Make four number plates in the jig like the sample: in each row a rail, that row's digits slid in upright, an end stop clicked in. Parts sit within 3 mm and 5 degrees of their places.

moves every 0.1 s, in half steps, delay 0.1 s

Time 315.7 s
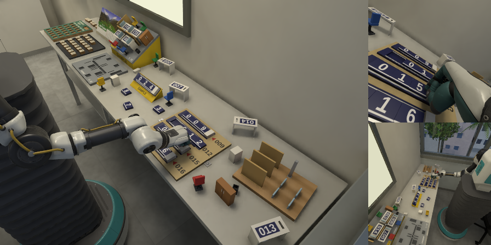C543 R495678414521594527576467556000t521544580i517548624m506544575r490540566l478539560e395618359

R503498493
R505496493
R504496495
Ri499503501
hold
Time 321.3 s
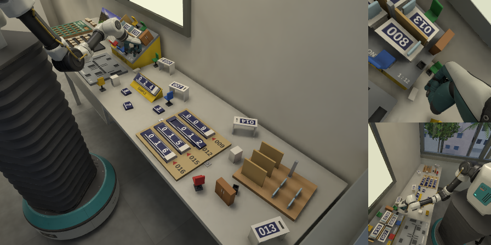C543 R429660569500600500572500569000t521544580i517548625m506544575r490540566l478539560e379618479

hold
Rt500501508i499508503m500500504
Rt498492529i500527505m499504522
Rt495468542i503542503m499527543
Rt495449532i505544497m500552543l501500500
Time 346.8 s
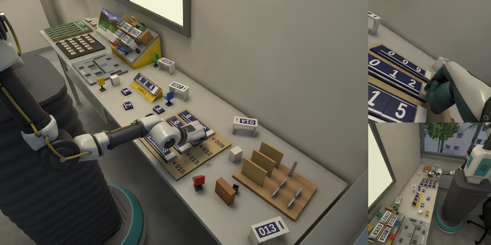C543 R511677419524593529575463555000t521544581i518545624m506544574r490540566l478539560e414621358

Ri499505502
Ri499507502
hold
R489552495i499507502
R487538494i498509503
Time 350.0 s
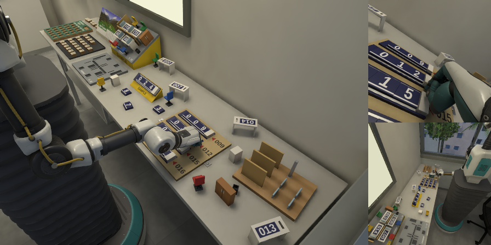C543 R505680415521594527576467556000t521544581i517548625m506544574r490540566l478539560e409621353

R505498504
hold
Ri500501500
hold
Ri499502501
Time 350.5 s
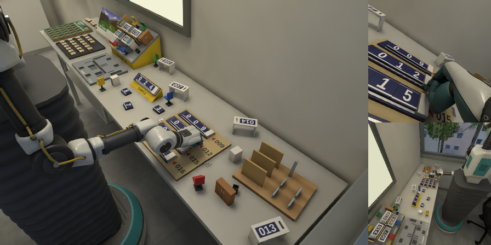C543 R506680415521594527576467556000t521544581i518546624m506544574r490540566l478539560e410621354

Ri499504501
R496496498i499503501
R493492497i499502501
R495484498i499504502
R499476502i500499500
R511474509
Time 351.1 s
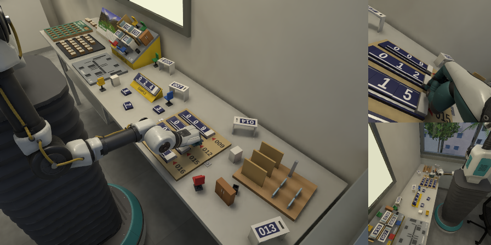C543 R505679415521594527576467556000t521544581i517550625m506544574r490540566l478539560e409621352

R520478518
R525486522
R524494520
R514496513
hold
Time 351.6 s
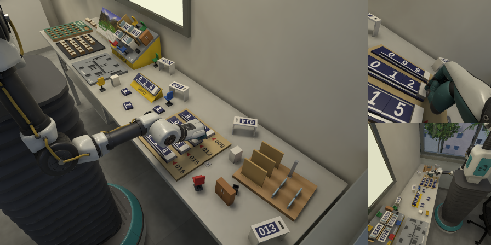C543 R510675418521594527576467556000t521544581i517548625m506544574r490540566l478539560e413621356

R497498501
hold
hold
hold
R497504501
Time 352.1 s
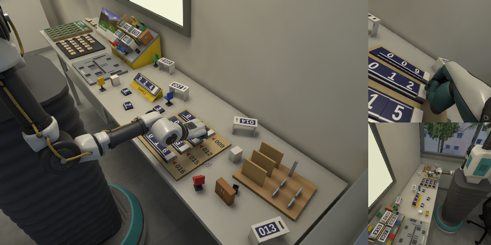C543 R511674419521594527576467556000t521544581i517548625m506544574r490540566l478539560e414621356

R496510500
R497512501
R497510501
R499514502
R499518502
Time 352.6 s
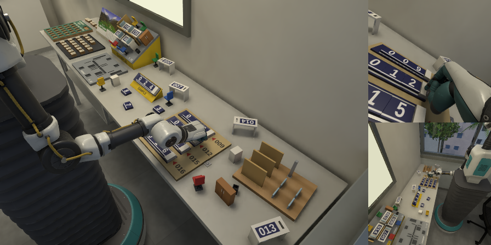C543 R511678419521594527576467556000t521544581i517548625m506544574r490540566l478539560e414621357

R497522501
R496532500
R496540500
R494544499i500503501
R494546499
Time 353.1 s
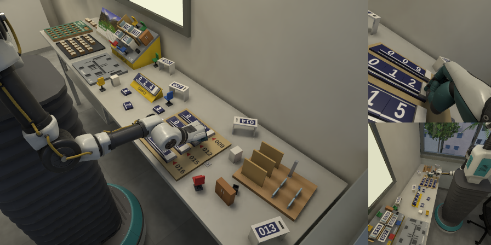C543 R511678419524593529575464555000t521544580i518545623m506544574r490540566l478539560e414621358

hold
Ri499504501
Ri499507502
R492542499i498508503
R490528498i498510503
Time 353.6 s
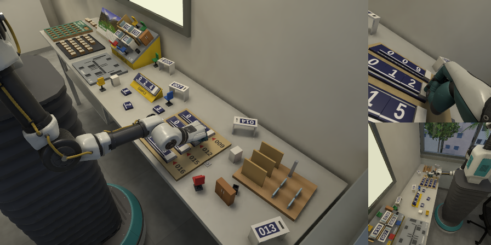C543 R512678419524593529575464555000t521543581i518543623m506544574r490540566l478539560e415621358

R490514498i498509503
R494502499i499506502
R497490503
R499484508i499504501
R496482514i500501500
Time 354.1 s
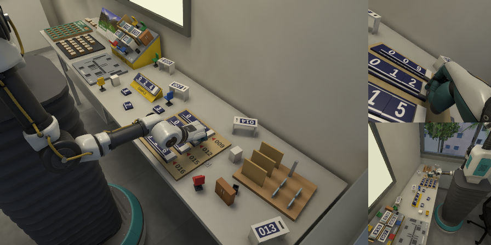C543 R511677419521594527576467556000t521544581i517551625m506544574r490540566l478539560e414621357

R489488519i500498499
R485494519i500499500
R486506516
R490514513
R497512507
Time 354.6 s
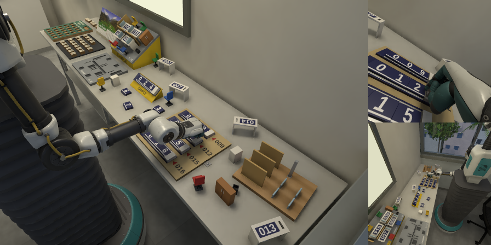C543 R508677423521594527576467556000t521544581i517548625m506544574r490540566l478539560e411622360

R499508502
R502502496
R505498494
R505496494
R505496494
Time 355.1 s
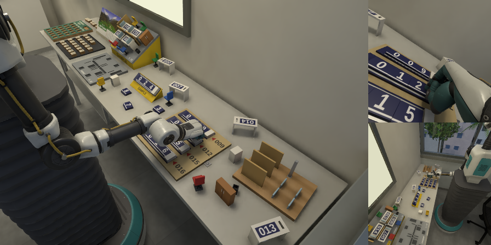C543 R509679423521594527576467556000t521544581i517548625m506544574r490540566l478539560e412622361

hold
hold
R498474495498500499500
R494448493497500501500
R480424486495496502500
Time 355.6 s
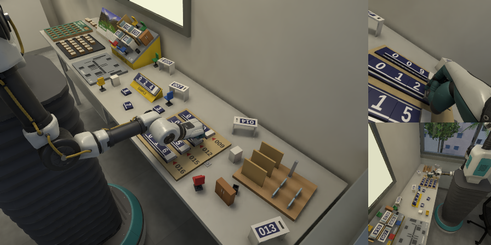C543 R509675422521594527576467556000t521544581i517548625m506544574r490540566l478539560e412622359

R463416481491494505500
R449416472485490509500
R438426467482488511500
R430436462482486511500
R425444457481486513500
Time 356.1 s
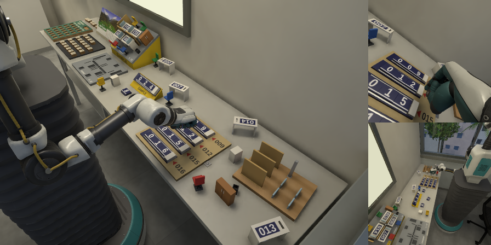C543 R497655414513598517573479565000t521544581i517548625m506544574r490540566l478539560e408620348

R423452456480486515500
R426462460480486515500
R442480469484488510500
R457498478488490508500
R476504489
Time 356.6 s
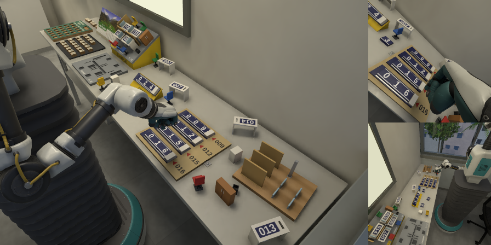C543 R479646403502600502567497575000t521544581i517548625m506544574r490540566l478539560e404615333

R492500499497498503500
hold
hold
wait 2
Rt500500502i500503501m500500501
Rt499498518i499517504m499501512
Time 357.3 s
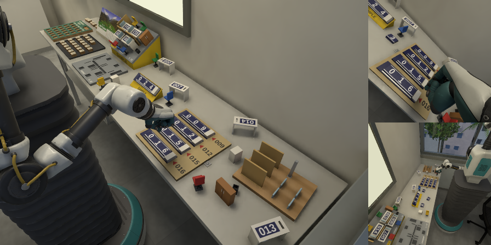C543 R477647402500600500565500576000t521544581i517548625m506544574r490540566l478539560e403615332

Rt497481538i500534504m498513534
Rt495458539i502547499m499543546l501500500
Rt495449523i505539496m501557536
Ri506524495m502540515
Rt499482498i505512497m502525501
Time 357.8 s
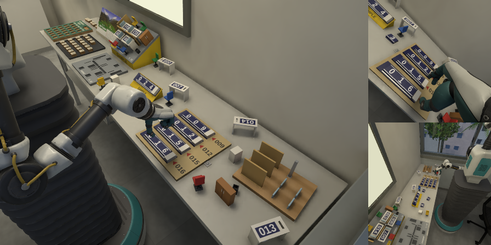C543 R477647402500600500565500576067t516506625i519594627m505582624r490540566l478539560e403615332

hold
Rt500497499
hold
hold
hold
